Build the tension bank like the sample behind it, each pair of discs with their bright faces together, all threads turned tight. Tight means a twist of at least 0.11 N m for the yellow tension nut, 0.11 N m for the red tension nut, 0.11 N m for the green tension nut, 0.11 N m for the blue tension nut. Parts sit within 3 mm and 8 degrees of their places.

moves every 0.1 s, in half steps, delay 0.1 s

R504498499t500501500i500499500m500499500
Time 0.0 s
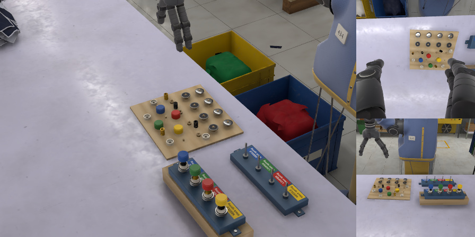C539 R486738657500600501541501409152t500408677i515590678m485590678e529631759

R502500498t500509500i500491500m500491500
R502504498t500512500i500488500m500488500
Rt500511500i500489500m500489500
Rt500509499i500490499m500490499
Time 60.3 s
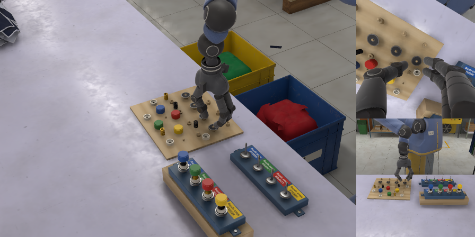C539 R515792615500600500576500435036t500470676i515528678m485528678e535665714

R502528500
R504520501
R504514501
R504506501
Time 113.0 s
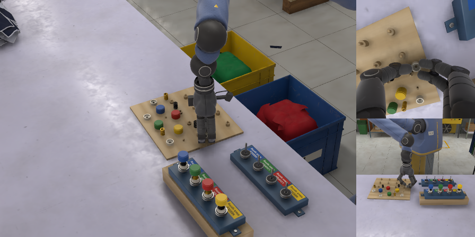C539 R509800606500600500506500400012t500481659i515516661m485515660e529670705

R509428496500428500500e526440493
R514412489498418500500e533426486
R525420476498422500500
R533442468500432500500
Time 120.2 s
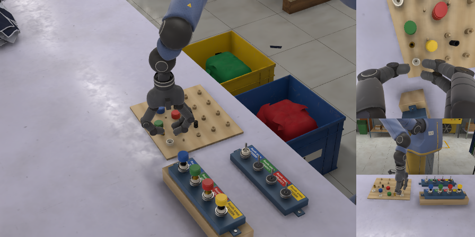C539 R480792600500600500598500520024t500476659i515523661m485523661e533653685

hold
hold
R504514501
R504530501
R504536501
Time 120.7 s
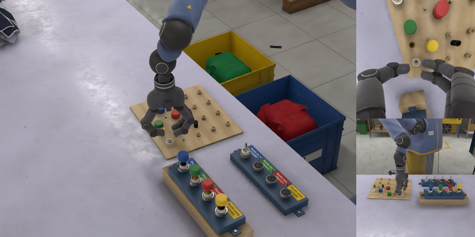C539 R481796600500600500598500520024t500476659i515523661m485523661e532655685

R502530500e487520483
R504522501
R504514501
R504504501
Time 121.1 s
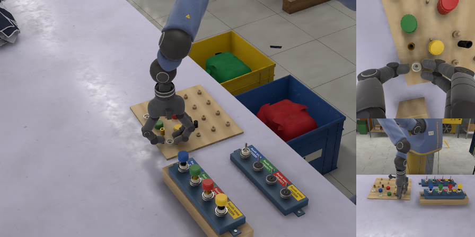C539 R481802600500600500598500520024t500476659i515523661m485523661e530657683

R502498502500500500500
hold
R504496501t500504500i500495500m500495500
Rt500505500i500494500
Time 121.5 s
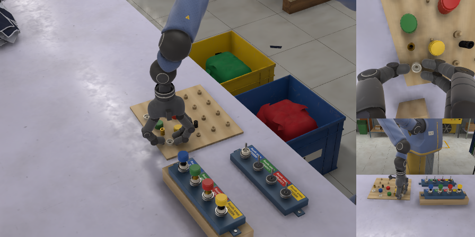C539 R481802600500600500598500520023t500477659i515522661m485522661e530658683

Rm500494500
Rt500504499i500494499m500494499
Rt500503500i500494500m500494500
Rt500498500i500498500m500499500
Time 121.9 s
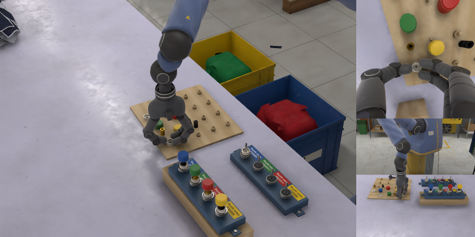C539 R481802600500600500598500520012t500481659i515516661m485516661e530658683

Rt500500499i500499499m500498499
Ri500499498m500499498
Rt500503499i500498499m500498499
Ri500498499
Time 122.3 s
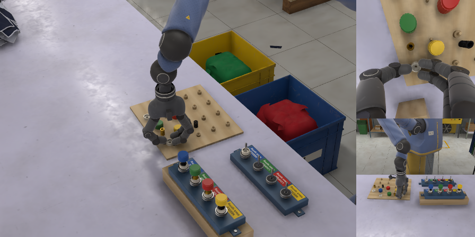C539 R481802600500600500598500520012t500481658i515515660m485516660e530658683

hold
Rm500497499
hold
R502496500
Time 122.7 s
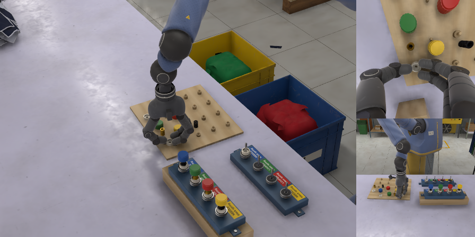C539 R481802600500600500598500520012t500481658i515515661m485516661e530658683

R502492500
R502484500
R502468500500502500500
R504452501500504500500
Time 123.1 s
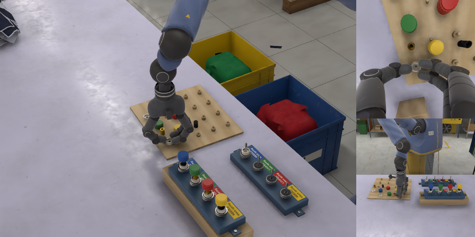C539 R481799600500600500598500519012t500481659i515515661m485515661e531656683

R504426501500506500500
R504402499500508500500
R505378495500510500500
R508366489502512500500
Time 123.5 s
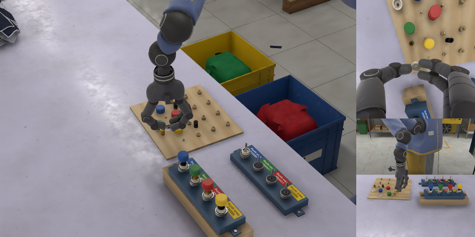C539 R481777599500600499599500513012t500481659i515515661m485515661e537647687

R514368468502510500500
R527386444
R545432415500496498500
R564472394500486500500
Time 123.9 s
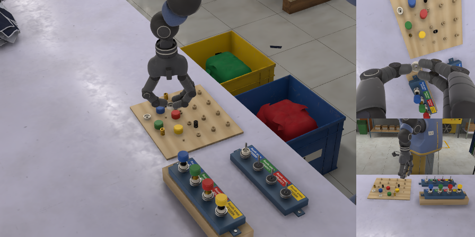C539 R488758585500600500599500512012t500481659i515515660m485515661e544636680

R584498392500482500500
R599498399500480500500
R616496419498478500500
R629494438498476500500e494506476
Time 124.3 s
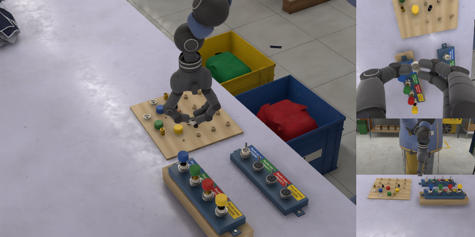C539 R506758567499600501597500525012t500481659i515515660m485515661e547632666

R638496460498476498500e489512496
R639500479498476498500e496504499
R636514492498474498500e502500502
R626530502498476498500
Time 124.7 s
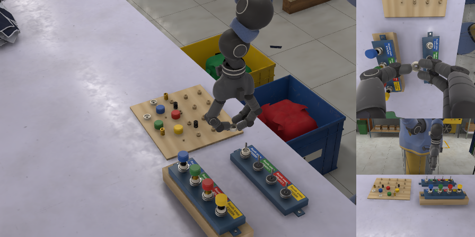C539 R534759561499600500591501541012t500481659i515515660m485515661e548631666

R586560507498482498500
R544580507
R515578505500496498500
R507556504
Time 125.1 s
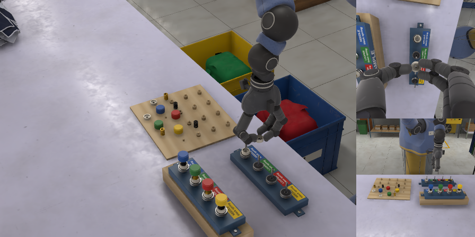C539 R546775562500600501587500549012t500481659i515515660m485515661e544636662

R506532501
R506520501
R504512501
R502510502
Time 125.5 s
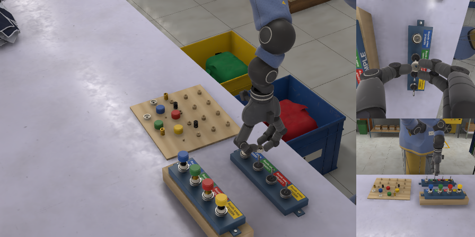C539 R546780562500600500587500549012t500481659i515515660m485515661e542638660

R502508502
R502506500
R504502501
R504500501
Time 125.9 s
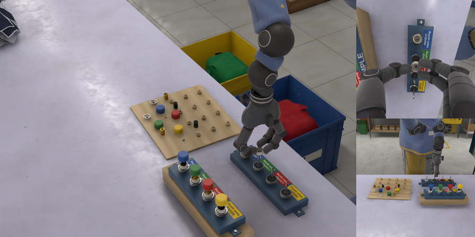C539 R546782562500600500587500549012t500481659i515515660m485515661e541639659

hold
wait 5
R502500500
R502504500
R504506501
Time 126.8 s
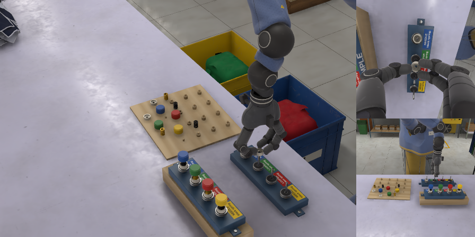C539 R546783562500600500587500549012t500481659i515515660m485515661e541640659

R504506501
R504504501
R502506502
R502516502
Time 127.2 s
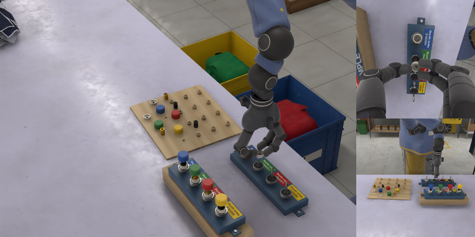C539 R546784562500600500587500549012t500481659i515515660m485515661e541641658

R504526503
R504532501
R502532500t500501499
R504526501t500501500i500499500m500499500
